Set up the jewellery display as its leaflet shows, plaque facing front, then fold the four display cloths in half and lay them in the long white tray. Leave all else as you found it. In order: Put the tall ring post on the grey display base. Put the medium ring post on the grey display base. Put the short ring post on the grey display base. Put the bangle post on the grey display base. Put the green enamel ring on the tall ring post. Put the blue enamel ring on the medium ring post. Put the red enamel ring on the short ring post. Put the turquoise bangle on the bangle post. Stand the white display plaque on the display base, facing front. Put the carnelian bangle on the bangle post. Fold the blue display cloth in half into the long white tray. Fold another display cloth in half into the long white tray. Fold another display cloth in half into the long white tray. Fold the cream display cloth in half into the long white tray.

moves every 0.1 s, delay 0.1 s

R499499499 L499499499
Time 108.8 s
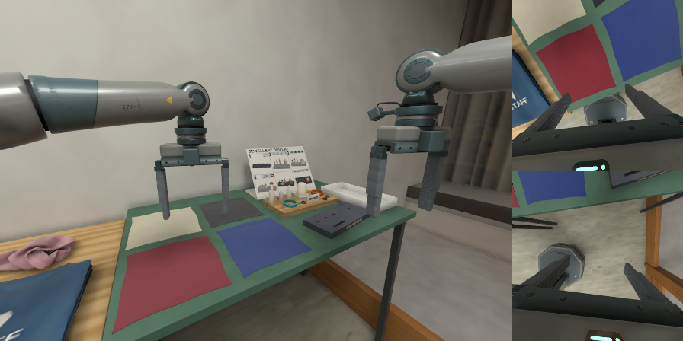C513 R576545345500600500597500523128e624487275 L464555361501600500597500523128e410501296 E487513

R499497498 L499498499
R499494498e499495502 L499494499e501496502
R499488498e499489502 L499488498e501490501
R499481499e499482502 L499481498e500483501
R500476499e499477502 L499476498e501479501
R500470499e498474502 L499471499e502476502
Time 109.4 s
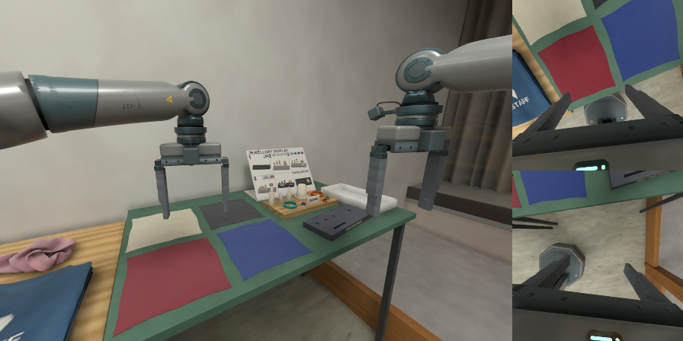C513 R576545345500600500597500523128e623487275 L464554361501600499597500523128e410501296 E487513

R499468499e498473502 L500469499e503474501
R499468498e498473502 L500469498e503474501
R499471498e498473502 L500471498e502475501
R499472499e499474502 L499472499e501476502
R499473499e499474503 L499472499e501475502
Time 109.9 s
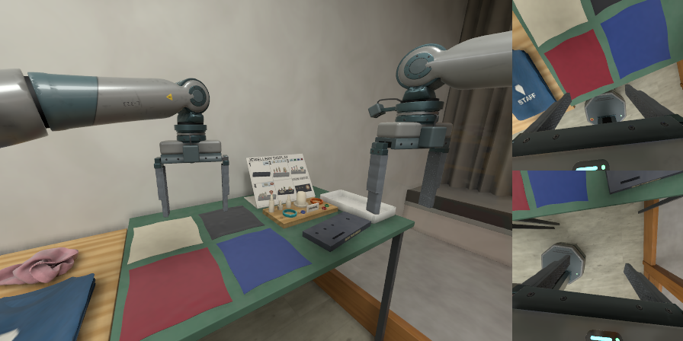C513 R577543345500600500597500523128e623486274 L464553361500600499597500523128e411500296 E487513

R499474499e499474503 L499474499e501475502
R499473499e499474502 L499474499e501475501
R499474498e499474502 L499475498e501476502
R499473498e499474502 L499473498e501476502
R499473498e499474502 L499472498e501476502
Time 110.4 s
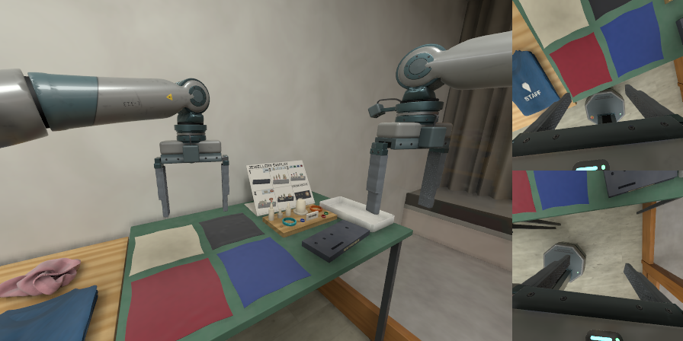C513 R576543345500600500597500523128e623487274 L464553361500600499597500523128e411501296 E487513

R500473499e499474503 L499473499e501476502
R500473499e499474503 L499474499e501475502
R499472499e499473503 L499473499e501475502
R499472498e499473503 L499472498e501474501
R499472498e499473502 L499471498e501474501
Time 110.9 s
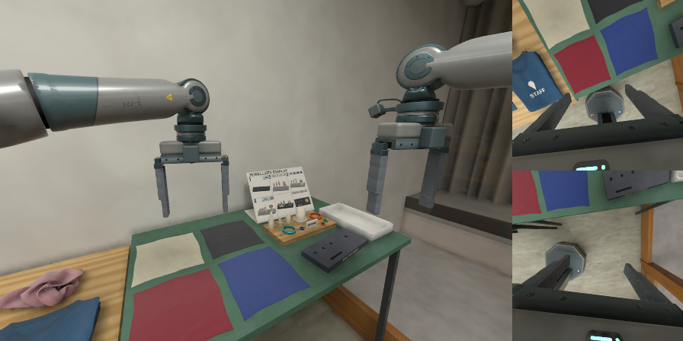C513 R577543345500600500597500523128e623487274 L464553361501600499597500523128e411501296 E487513

R499472498e499473502 L499472498e502475501
R499473499e499474503 L499473498e501476502
R499473499e499474503 L499474499e501476502
R499476499e500475503 L499477499e500476502
R499481498e501477503 L499481499e499478502
